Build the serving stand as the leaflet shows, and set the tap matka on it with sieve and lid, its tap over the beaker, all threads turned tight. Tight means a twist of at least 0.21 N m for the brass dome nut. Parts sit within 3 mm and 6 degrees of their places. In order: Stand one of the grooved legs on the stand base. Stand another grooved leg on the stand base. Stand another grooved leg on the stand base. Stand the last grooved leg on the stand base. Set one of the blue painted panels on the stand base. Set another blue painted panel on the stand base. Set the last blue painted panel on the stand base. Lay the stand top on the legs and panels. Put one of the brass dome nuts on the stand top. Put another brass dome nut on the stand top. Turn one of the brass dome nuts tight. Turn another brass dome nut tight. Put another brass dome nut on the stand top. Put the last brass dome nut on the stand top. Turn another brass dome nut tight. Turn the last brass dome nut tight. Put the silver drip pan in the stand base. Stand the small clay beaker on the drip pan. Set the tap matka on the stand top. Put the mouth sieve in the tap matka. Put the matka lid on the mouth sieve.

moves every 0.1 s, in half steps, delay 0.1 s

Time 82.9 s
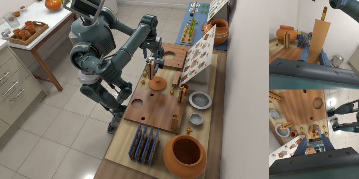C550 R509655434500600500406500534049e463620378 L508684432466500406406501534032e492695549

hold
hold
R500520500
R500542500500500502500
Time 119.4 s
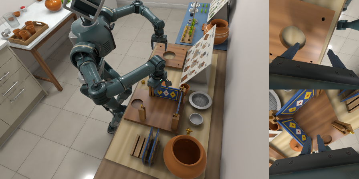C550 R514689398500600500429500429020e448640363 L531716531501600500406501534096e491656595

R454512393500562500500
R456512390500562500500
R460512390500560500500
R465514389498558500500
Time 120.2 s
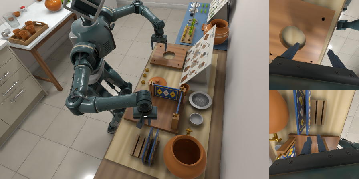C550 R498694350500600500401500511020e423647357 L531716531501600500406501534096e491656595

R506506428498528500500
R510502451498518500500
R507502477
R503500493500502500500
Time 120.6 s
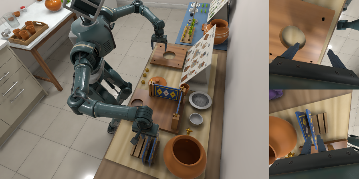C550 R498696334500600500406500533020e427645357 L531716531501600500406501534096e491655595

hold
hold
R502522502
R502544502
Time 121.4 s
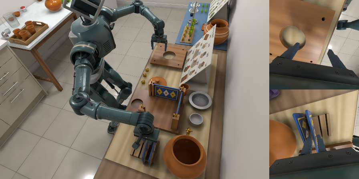C550 R498706333499600500406500534020e427647357 L531716531501600500406501534096e491655595

R500516500
R500506500498500500480
hold
hold
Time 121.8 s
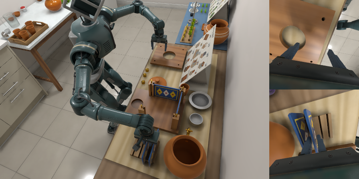C550 R498710333500600499406500534019e427648357 L531716531501600500406501534096e491655595

hold
hold
hold
R500496500
R500476500
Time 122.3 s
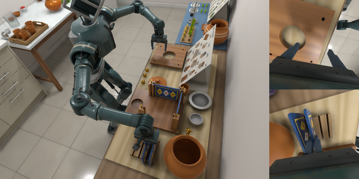C550 R498710333500600499406500534006e427648357 L531716531501600500406501534096e491656595

R500448500
R500418502
R500396502
R500382500502508500500
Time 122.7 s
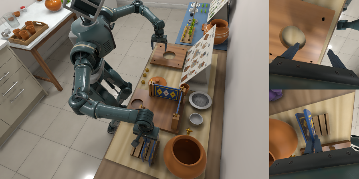C550 R498697333500600499406500534005e427646357 L531716531501600500406501534096e491656595

R502378500502520500500e523468507
R503378505500540500500e525460509
R502378509500562500500
R506388520500572502500
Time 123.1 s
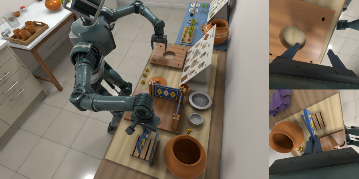C550 R499670334500600500416500554005e431640358 L531716531501600500406501534096e491656595

R514404533500574502500e531448518
R527436558500576500500e519454516
R535468580500578500500
R541492594500576500500
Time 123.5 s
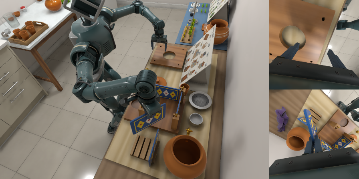C550 R503652343500600499458500591005e437630362 L531716531501600500406501534096e491656595

R544502598500576500500
R545510603500576500500
R544524600502572498500
R528558567502554498500
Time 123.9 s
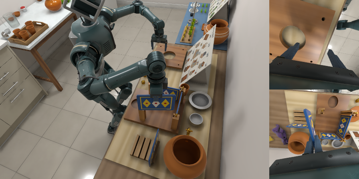C550 R512653365499600499513501599005e442628364 L531716531501600500406501534096e491656595

R513584527502534500500e496524491
R503580505502518500500e486522489
R500556500
R500528500
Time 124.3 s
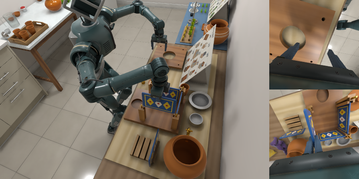C550 R515669371499600500534500594005e443632363 L531716531501600500406501534096e491656595

hold
hold
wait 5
R498502498
R498506498
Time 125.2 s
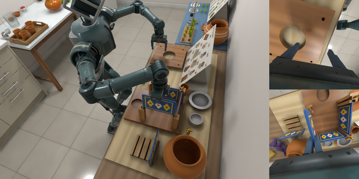C550 R515671371499600500534500594005e442633363 L531716531501600500406501534096e491656595

R500516500
R500524500
R500530500
R500536500
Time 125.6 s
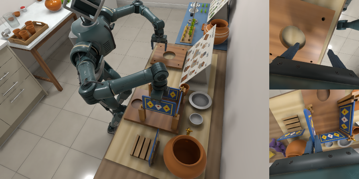C550 R515674371499600500534500594005e442634362 L531716531501600500406501534096e491656595

R500550500
R500564500
R500572500
R500574500
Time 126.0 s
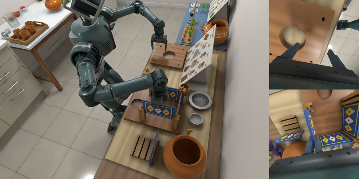C550 R515685371499600500534500594005e441638361 L531716531501600500406501534096e491656595

R500572500
R500566500
R500552500
R500534500
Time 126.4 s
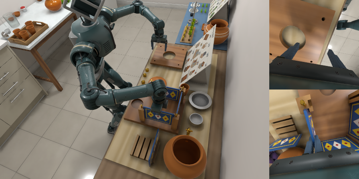C550 R515701371499600500534500594005e441642360 L531716531501600500406501534096e491656595

R500518500
hold
hold
R500502500
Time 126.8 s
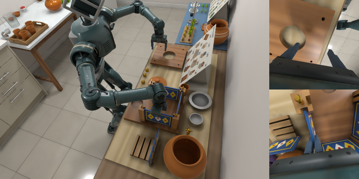C550 R515705371499600500534500594006e441643360 L531716531501600500406501534096e491656595

R500500500500500500514e498494500
R500498500e498494500
Re500496500
hold
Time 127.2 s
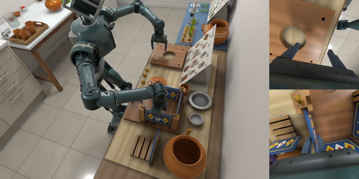C550 R515705371499600500534500594020e441643360 L531716531501600500406501534096e491655595

R500496500
R500480500
R500456500
R500432498500492498500
R498422489500482500500
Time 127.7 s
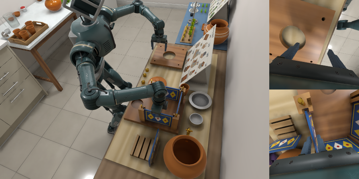C550 R515700371499600500534501594020e441641360 L531716531501600500406501534096e491655595

R493446464500460500500
R487480440500438500500
R485504430498428500500
R486512434498426500500
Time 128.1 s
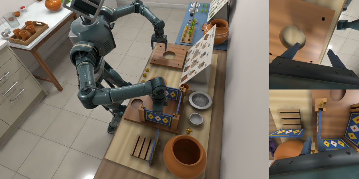C550 R513689364500600500506500600020e438640360 L531716531501600500406501534096e491655595

R488514438500426502500
R488514438500424502500
R488514438500424500500
R486514438500426500500e494496501
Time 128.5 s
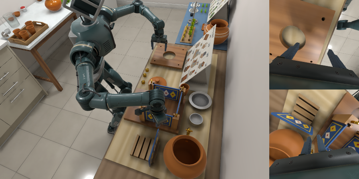C550 R510692350499600500453500588020e436642359 L531716531501600500406501534096e491655595

R486514434498426500500e496498501
R486512434498430500500
R489512443500444500500
R492510456500460500500
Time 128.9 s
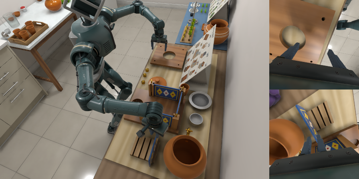C550 R507694336499600500414500551020e436642359 L531716531501600500406501534096e491656595

R496504479500478500500
hold
R500500500
hold
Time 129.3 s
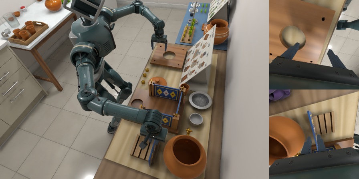C550 R506696330499600500406499534020e437642359 L531716531501600500406501534096e491656595

R500504500 L500504500
R500522500 L500522500500502500500
R500542500498500500500 L500542502
R500548500 L500550502
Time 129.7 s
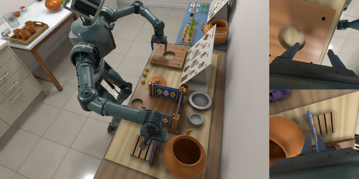C550 R506699330499600500406500534020e437643359 L531720531501600500406501535096e491657595

R500546500 L500548502
R500538500 L500540502
R500528500 L500530500
R500516500 L500516500
